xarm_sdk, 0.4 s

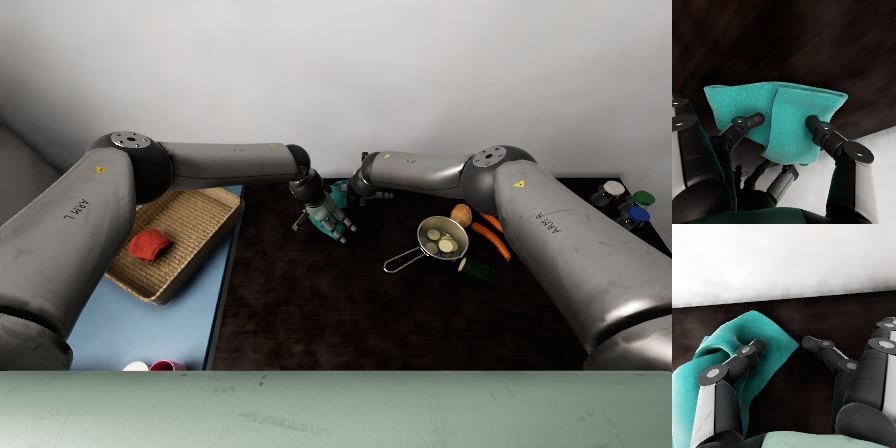R 740 -77 780, 57 0 -82, 0 -100 0, 41, tips 0 -30 145, 23 100 131, 0 29 146, -23 103 129. L 628 34 793, 28 -15 -95, 67 74 8, 47, tips 0 34 145, 23 -101 130, 0 -30 146, -23 -101 131. Base. Head 0 57. Camera 125 0 1530, 54 0 -84, 0 -100 0
right.set_servo_cartesian([740.0, -76.6, 779.6, -180.0, -34.5, 0.1])
right.set_gripper_position(279)
right.move_thumb(0.0, -30.3, 145.2)
right.move_index(23.0, 100.3, 131.3)
right.move_middle(0.0, 28.8, 146.5)
right.move_ring(-23.0, 102.5, 129.1)
left.set_servo_cartesian([628.0, 34.0, 792.6, 175.2, 17.7, 136.1])
left.set_gripper_position(315)
left.move_thumb(0.0, 34.0, 144.9)
left.move_index(23.0, -101.3, 130.4)
left.move_middle(0.0, -30.3, 145.7)
left.move_ring(-23.0, -100.9, 130.8)
base.move(0.0, 0.0, 0.0)
head.move(0.0, 57.2)

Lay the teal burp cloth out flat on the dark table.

right.set_servo_cartesian([740.1, -76.5, 778.2, -180.1, -34.4, 0.2])
right.set_gripper_position(223)
right.move_thumb(0.0, -25.8, 143.7)
right.move_index(23.0, 101.2, 129.9)
right.move_middle(0.0, 22.7, 145.0)
right.move_ring(-23.0, 100.7, 130.8)
left.set_servo_cartesian([627.8, 35.1, 789.9, 174.9, 17.4, 136.1])
left.set_gripper_position(275)
left.move_thumb(0.0, 30.0, 144.4)
left.move_index(23.0, -101.3, 129.9)
left.move_middle(0.0, -25.8, 145.7)
left.move_ring(-23.0, -101.9, 129.3)
